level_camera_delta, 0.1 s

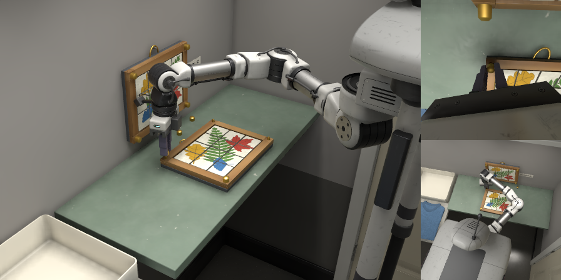R -115 766 1182, 0 100 -1, 29 1 96, 17. Base. Camera 827, 1 53 85, 100 -2 0

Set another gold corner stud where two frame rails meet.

R500509500500500500492 B500500500
